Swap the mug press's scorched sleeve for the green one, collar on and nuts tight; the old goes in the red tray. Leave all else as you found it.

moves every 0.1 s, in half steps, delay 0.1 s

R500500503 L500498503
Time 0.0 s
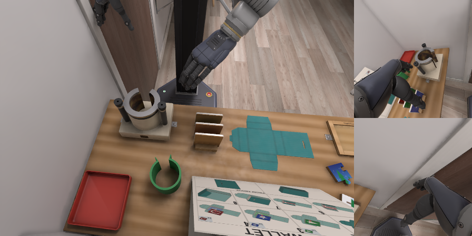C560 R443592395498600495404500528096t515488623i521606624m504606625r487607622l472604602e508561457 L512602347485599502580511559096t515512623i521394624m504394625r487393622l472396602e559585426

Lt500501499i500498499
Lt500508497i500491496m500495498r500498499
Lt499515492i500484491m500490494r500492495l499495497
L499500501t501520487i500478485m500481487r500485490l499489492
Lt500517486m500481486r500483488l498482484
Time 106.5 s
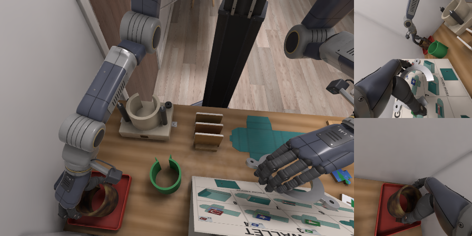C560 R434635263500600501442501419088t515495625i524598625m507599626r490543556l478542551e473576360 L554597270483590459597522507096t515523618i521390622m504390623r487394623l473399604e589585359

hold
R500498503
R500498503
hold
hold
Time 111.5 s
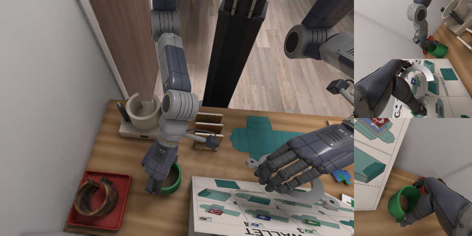C560 R487636279500600500449500414095t515491624i523599625m506602626r490540566l479539560e487584380 L554597270483590459597522507096t515523618i521390622m504390623r487394622l473399604e589585359

Rt500507500i501500500m500496499
Rt500502500m500496499
Rm500495500
Rt500506502i499495501m500498501
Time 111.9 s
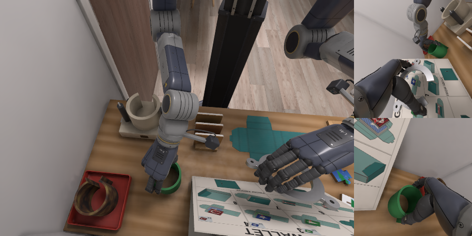C560 R487636279500600500449500414092t515492624i524600625m506599625r490540566l479539560e487584380 L554597269483590459597522507096t515523618i521390622m504390623r487394622l473399604e589585359

Rt500517503i499492502m500494501r500500498l500500498
Rt500525502i499488501m500490500r500500497
R499494501t501526502m500489500l501500497
R500484500500498500500i499488502r500500497
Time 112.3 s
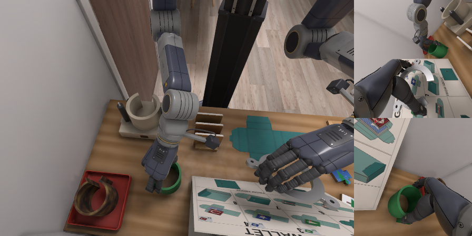C560 R487636279500600500449500414088t515495625i524598625m506599625r490540564l479539558e487584380 L554597270483590459597522507096t515523618i521390622m504390623r487394622l473399604e589585359

R497466497t501523502i499487502m500488500r500500497l501500497
R495448494500498500500
R490428490500494500500r500500497l500500498
R486414485500492500500l500500498
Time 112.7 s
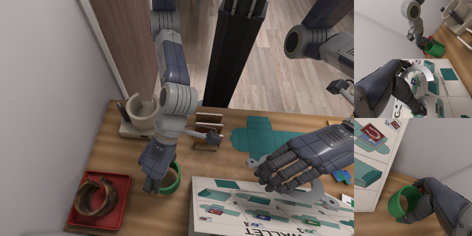C560 R485625277500600500451500413088t515495625i524598625m506598625r491540560l479539555e487584378 L554597269483590459597522507096t515523618i521390622m504390623r487394622l473399604e589585359

R484408482500492500500t500524502r500500497l500500498
R484406480500490500500
R482406478500490500500r499501498l500501498e478486453
R482408478500490500500
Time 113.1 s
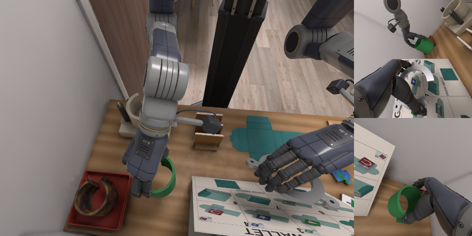C560 R482605273500600500458500409088t515495625i524598625m506598625r491540558l479540553e483581370 L554598269483590459597522507096t515523618i521390622m504390623r487394622l473399604e589585359

R484418482500490500500
R488434487500492500500r500502499l500501499
R492456491
R497480497
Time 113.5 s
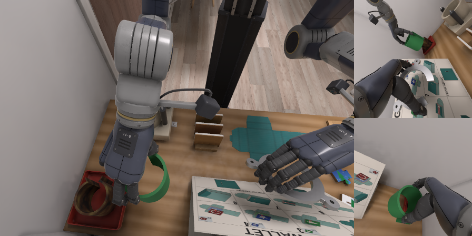C560 R479590269500600500463500407088t515495625i524598625m506598625r490542556l478541551e480578361 L554597269483590459597522507096t515523618i521390622m504390623r487394622l473399604e589585359

hold
hold
hold
R500498503 B497501496
B491503485
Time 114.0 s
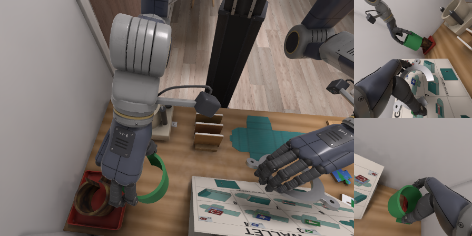C560 R479590269500600500463500407088t515495625i524598625m506598625r490542556l478541551e480578361 L554597270483590459597522507096t515523618i521390622m504390623r487394622l473399604e589585359

B481506470
B472510456
B465513445
B461515437
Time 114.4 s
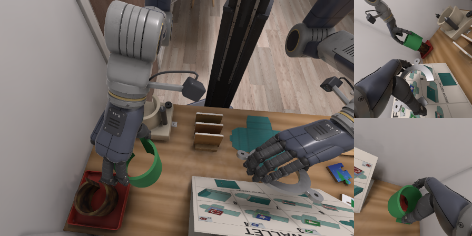C560 R472590284500600501453500412088t515495625i524598625m506598625r490542556l478541551e485578379 L547598277478590461597522497096t515523618i521390622m504390623r487394622l473399604e593585364

Li498513504m500506501 B458516432
B458516432
B461515436
B466514443
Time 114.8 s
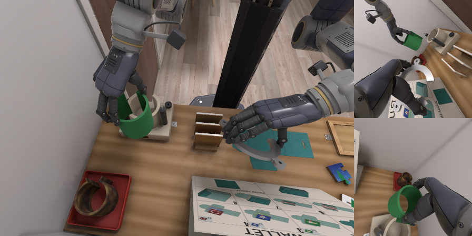C560 R466590317500600500436500423088t515495625i524598625m506598625r490542556l478541551e497578406 L537597294471590466595522477096t515523618i521390622m504390623r487394622l473399604e600585369

B472511453
B479507467
B489503483
hold
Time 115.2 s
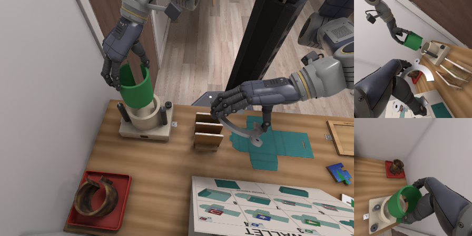C560 R466590337500600500426500432088t515495625i524598625m506598625r490542556l478541551e506578419 L534597305467590470591522465096t515523618i521390622m504390623r487394622l473399604e604585371

hold
hold
hold
hold
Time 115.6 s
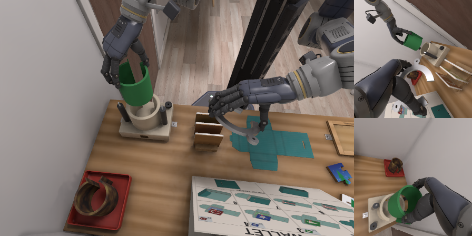C560 R464590336500600501426500432088t515495625i524598625m506598625r490542556l478541551e506578419 L532598305467590471591522465096t515523618i521390622m504390623r487394622l473399604e604585371

hold
hold
hold
hold
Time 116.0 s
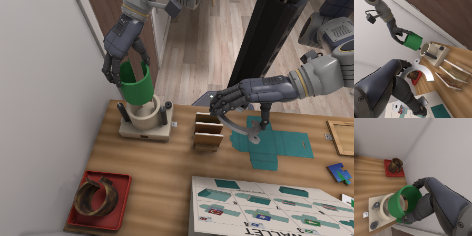C560 R465590337500600500426500432088t515495625i524598625m506598625r490542556l478541551e506578419 L533597305467590471591522465096t515523618i521390622m504390623r487394622l473399604e604585371

hold
R504506502
R507516499
R509526497
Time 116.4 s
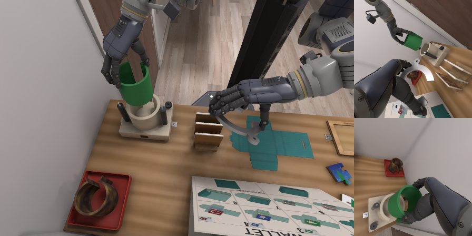C560 R465591337500600500426500432088t515495625i524598625m506598625r490542556l478541551e507578420 L533597305467590471591522465096t515523618i521390622m504390623r487394622l473399604e604585371

R504530499
R501532499t501523502r500501500
R501532501
R503528503
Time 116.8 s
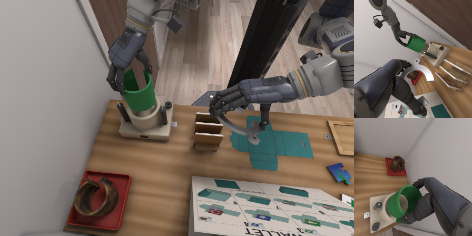C560 R466598336500600501426500432088t515495625i524598625m506598625r490543556l478541551e509579422 L533598305467590471591522465096t515523618i521390622m504390623r487394622l473399604e604585371

R501522504
R500510503
hold
hold
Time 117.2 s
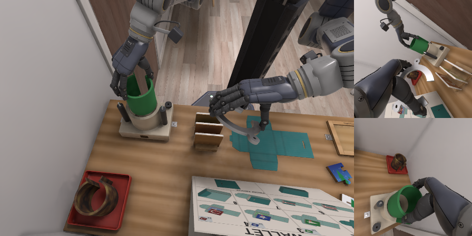C560 R466603336500600500426500432088t515495625i524598625m506598625r490543556l478541551e510580423 L533597305467590471591522465096t515523618i521390622m504390623r487394622l473399604e604585371

R501498501
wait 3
R501500501500498500500
R501502501501496501500
R501504501
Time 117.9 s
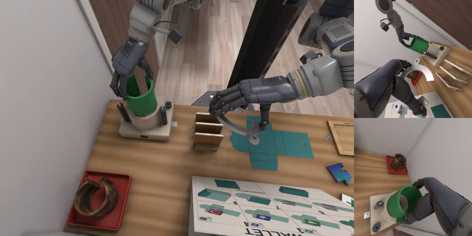C560 R466603336500600500427500432088t515495625i524598625m506598625r490543556l478541551e510580423 L533597305467590471591522465096t515523618i521390622m504390623r487394622l473399604e604585371

R501504501
R501506501
R501508501
R501508501
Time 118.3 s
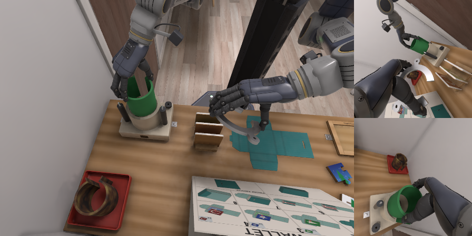C560 R466604336499600501428500431088t515495625i524598625m506598625r490543556l478541551e510580423 L533597305467590471591522465096t515523618i521390622m504390623r487394622l473399604e604585371

R501508501
R501506504
R501502504
hold
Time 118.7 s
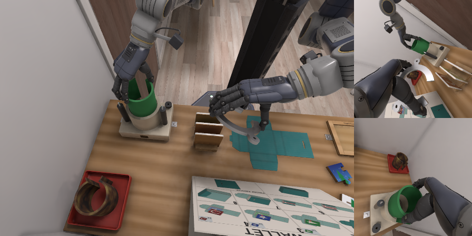C560 R466607336499600501428500431088t515495625i524598625m506598625r490543556l478541551e510580424 L533597305467590471591522465096t515523618i521390622m504390623r487394622l473399604e604585371

R501498501
hold
R501500501
R501506501
R501516501
R501522501
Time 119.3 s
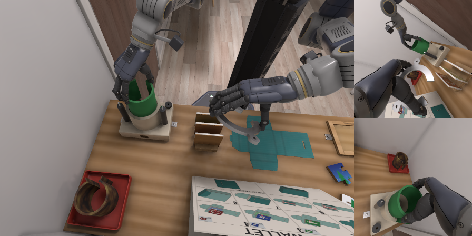C560 R466609336499600501428500431088t515495625i524598625m506598625r490543556l478541551e511581424 L533597305467590471591522465096t515523618i521390622m504390623r487394622l473399604e604585371

R501526504
R500530503
R500534503
R501536501
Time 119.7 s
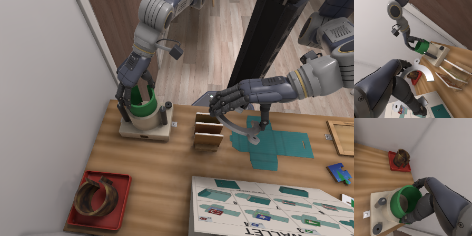C560 R466615336499600501428500431088t515495625i524598625m506598625r490543556l478541551e512581425 L533597305467590471591522465096t515523618i521390622m504390623r487394622l473399604e604585371

R503534503
R503528503 Lt496490503m502506501r501506502
R501522501
R501516501
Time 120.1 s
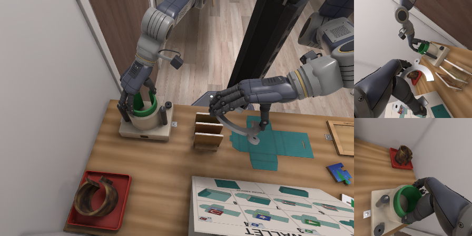C560 R466622336499600501428500431088t515495625i524598625m506598625r490543556l478541551e513582427 L533597305467590471591522465096t515523618i521390622m504390623r487394622l473399604e604585371

R501510501
R501508501
R501504501
hold
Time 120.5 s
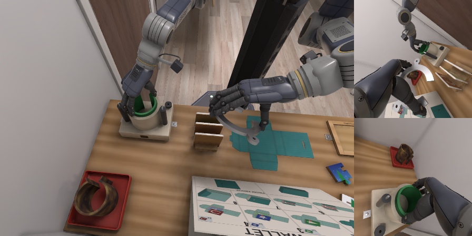C560 R466625336499600501428500431088t515495625i524598625m506598625r490543556l478541551e513582427 L533597305467590471591522465096t514523618i521390622m505390623r487394623l473399604e604585371

hold
R501502501t501511501i499494501m500494500
Rt501500500i500500501m500499500
Rt500499500i500502500m500502500 Lt498490503m500506501r502506501
Rt500498500i500503500m500503500
R501498501t500498500i500503499m500504500
R500496503t500496499i500505499m500507500r500499502l500499501
R500484503m501507500r500500504l501497503
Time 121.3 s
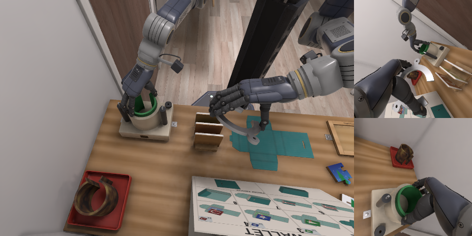C560 R466625336499600501428500431096t515491624i524602625m505602625r490543556l478541551e513582427 L533598305467590471591522465096t515523618i521390622m504390623r487394622l473399604e604585371

R501470501m501504500r500499504l500498505
R501460501r500497504
R501456501m500499500r500498504l500500502
R500460503r500499505l501500502
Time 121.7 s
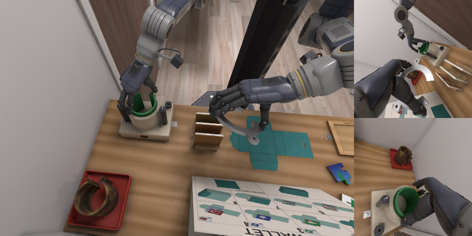C560 R466618336499600501428500431096t515488623i524606624m506607625r490541561l478539556e513582426 L533597305467590471591522465096t515523618i521390622m504390623r487394622l473399604e604585371

R501466501
R500480500
Rl500500502
hold
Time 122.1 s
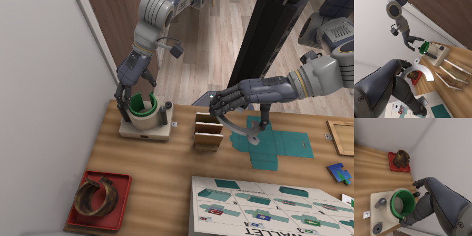C560 R466613336499600501428500431096t515488623i524606624m506606625r490540565l479539557e512581425 L533597305467590471591522465096t515523618i521390622m504390623r487394622l473399604e604585371

hold
Rl500500501
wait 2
R491494511t500513501i500492501m500491500
R479488522500498500500t500516501i500488501m500488500
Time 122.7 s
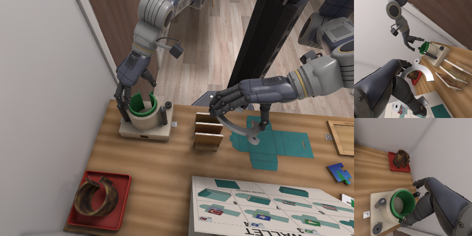C560 R466613336499600501428500431096t515489623i524605624m506606625r490540566l479539559e512581425 L533597305467590471591522465096t515523618i521390622m504390623r487394622l473399604e604585371

R465488536500494500500t500515501i500487500m500488500
R455492545499494499500t500512500i500489500m500488500
R447500549499494499500t500514500i500488500m500488500
R447508549499492499500t500514500i500488500m500488500
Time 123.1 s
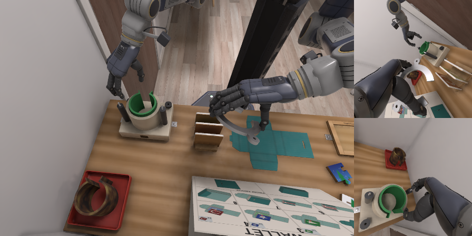C560 R457611344500600501430500428067t515507624i524589625m506590625r490540566l479539559e512582428 L533597305467590471591522465096t515523618i521390622m504390623r487394622l473399604e604585371

R457520542t500511500i500488500m500488500
R471532530499496501500t500503500i500495500m500489500
R485544516t500502500i500495500m500495500
R496550507t500499500i500499500m501500500
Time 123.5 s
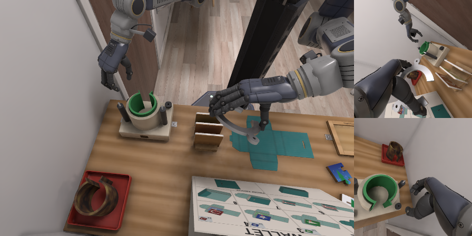C560 R448618352500600500433500425042t515519624i524577625m506575625r490540566l479539559e513582432 L533597305467590471591522465096t515523618i521390622m504390623r487394622l473399604e604585371

R501554501t501505499i500496499m500499499r500500499l500500499
R501556501t500501500i500498500m500498500r500500501l501500500
R501552501t501507499i499496499m500496499r500500499l500500499 Li497513503r503506501
R501548501t500499500i500500501m500499500r500500501l500500501
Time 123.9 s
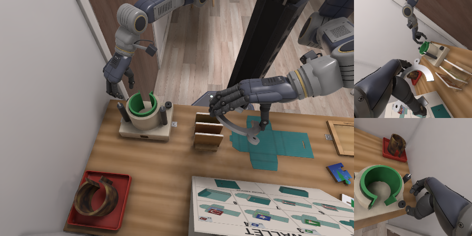C560 R448629352500600500433500425037t515521624i524574625m506574625r490540566l479539559e514583432 L533597305467590471591522465096t515523618i521390622m504390623r487394622l473399604e604585371

R501540501
R501530501m500501501
R501516501
hold
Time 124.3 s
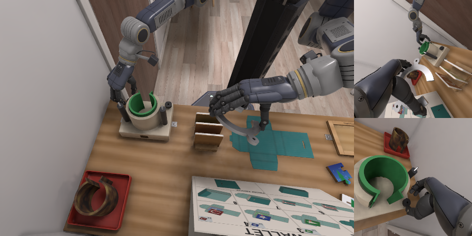C560 R448637352500600500433500425038t515521624i524574626m506574625r490540566l478539560e514583433 L533597305467590471591522465096t515523618i521390622m504390623r487394622l473399604e604585371

hold
hold
hold
R501500501
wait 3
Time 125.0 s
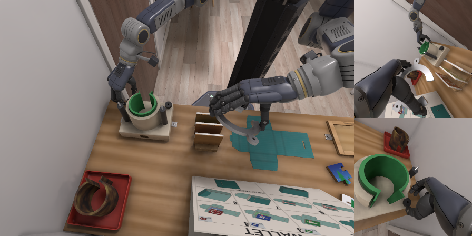C560 R448638352500600500433500426038t515521624i524574626m506574625r490540566l478539560e514583433 L533597305467590471591522465096t515523618i521390622m504390623r487394622l473399604e604585371

R503504503t500502500i500497499m500498499
R501510504t500509499i499493499m500495499r500500498l500501498
R501516504t500503500i500497500m500498500r499500500l501500500
R501516504t501510498i499495499m500495499r500500498l501500498
R501516504t500496501i500503500m500501501r500500501l500500501
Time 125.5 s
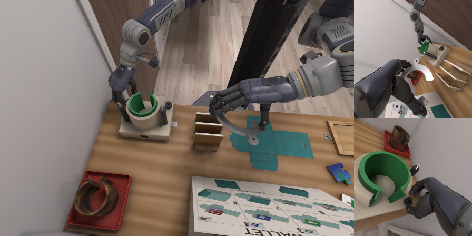C560 R448641352500600500433500426029t515526624i523569625m506571625r490540565l479539559e514583433 L533597305467590471591522465096t515523618i521390622m504390623r487394622l473399604e604585371

R501516501
R501514501l500500501
R501510501m500501500
hold
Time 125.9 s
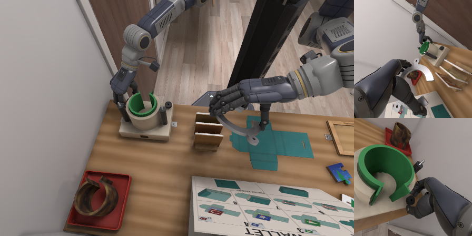C560 R448644353500600500433500426034t515523624i523571625m506571626r490540566l479539560e514583433 L533597305467590471591522465096t515523618i521390622m504390623r487394622l473399604e604585371

R501500501
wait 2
Rt500506500i500496500m500495500
hold
Rt500506500i500496500m500495500
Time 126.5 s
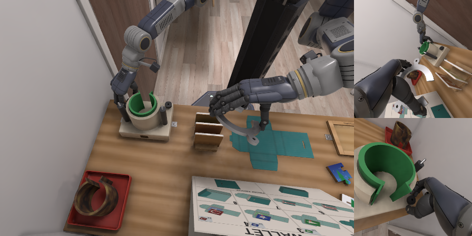C560 R448645353500600500433500425030t515525625i523570625m506569625r490540566l479539560e514583433 L533597305467590471591522465096t515523618i521390622m504390623r487394622l473399604e604585371

Rt500505500i500496500m500495500
Rt500500499i500496500m500499500
Ri500496500
Rt500506498i500499499m500497498r500500499
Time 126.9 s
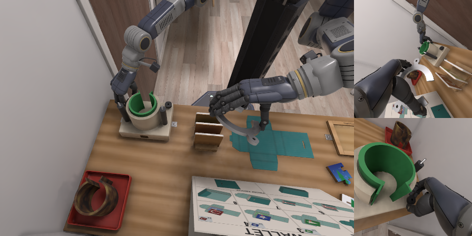C560 R448645353500600500433500426024t515527625i523565625m506566626r490540566l479539560e514583433 L533597305467590471591522465096t515523618i521390622m504390623r487394622l473399604e604585371

Rt501512497i500498499m500494498r500500497l500500498
Rt501510499i500500499m500496499l501500497
Rt501510498i500498499m500495498r500500497
Ri499497499r500500497l501501497
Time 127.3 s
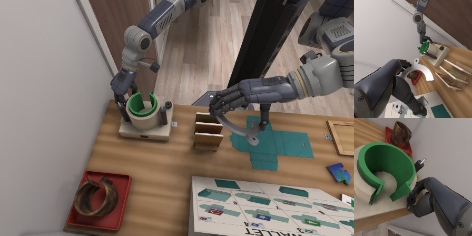C560 R448645353500600500433500426022t515529624i524566625m507566626r490540563l479539557e514583433 L533597305467590471591522465096t515523618i521390622m504390623r487394622l473399604e604585371

R501486501m499494498r500500497 L490500507503496500500
R501466501i499496500r500500497l500500498 L468504516507486499500
R501446501t500509498r500500497l500500498 L448508526511478498500
R501430501 L431510534513472496500
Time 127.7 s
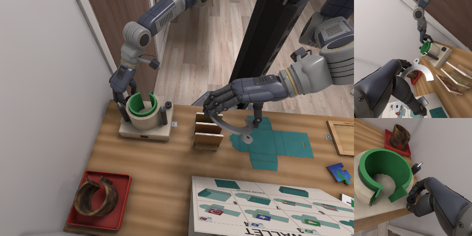C560 R448640353500600500433499426021t516530624i523566625m506566625r490540560l479540555e515583433 L528599307470591472593523472096t515523618i521390622m504390623r487394622l473399604e605585371

R500420503t500510498i500495499m500493498r500501497l500501498 L419512537516466496500t498490503i498513504r501506501
R500416503t501512496i500495498l500501498 L412512538519462496500
R500418508500496503500t501513496i499494498m500492497 L409512541519462496500
R498424521498488507500i499495498r499501499l500501499 L409512541519462496500
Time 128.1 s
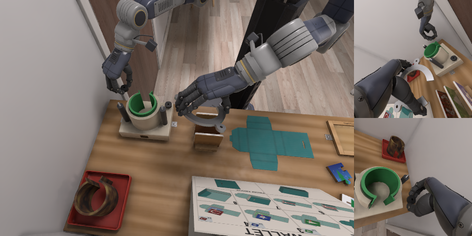C560 R448620353498600499434498425020t515530624i524565625m506565626r491541557l479541552e514583433 L508603317481596479598520504096t515523618i521390622m504390623r487394622l473399604e602585367

R494436541498478513500l500501499 L409512541519462496500
R491446561498466521500r499501499 L409512541519464496500
R487454577496458528500 L409514541517464498500
R487460589493452531500 L412514541519462496500
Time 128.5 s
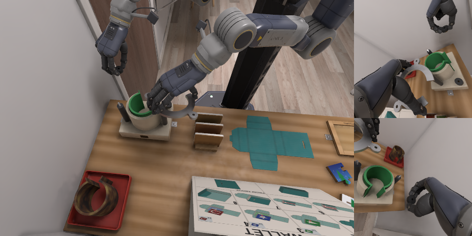C560 R446608363486599496451490413020t515530624i523565625m506565625r490542556l478542551e518584437 L490606325489599488594515531096t515523618i521390622m504390623r487394622l473399604e592584363

R487464592495450532500 L415514538519462496500
R484468589496452531500 L418514535516466496500
R486472579496458528500 L432518530514470498500
R489476565496464523500 L450520522511476498500
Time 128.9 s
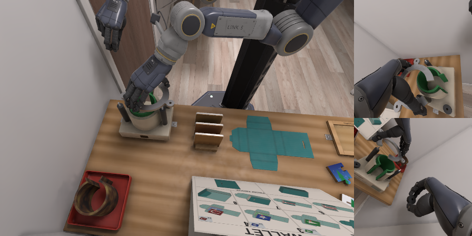C560 R442600383466593484488479403020t515530624i523565625m506565625r490542556l478542551e526585441 L471610334494600499582506556096t515523618i521390622m504390623r487394622l473399604e574579361

R494484544498476515500 L470524514507486499500
R498492518 L486524508504494502500
R503498503501498501500 L499524501
L503520500
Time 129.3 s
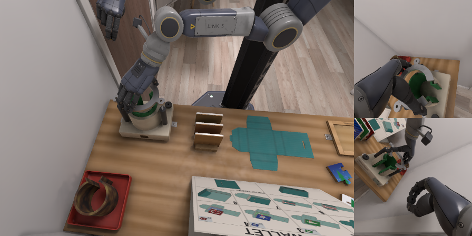C560 R440597390460589477505477403020t515530624i523565625m506565625r490542556l478542551e525585441 L464616337495600504577502564096t515523618i521390622m504390623r487394622l473399604e566576361

L504514499t496490503r503506502
hold
hold
hold
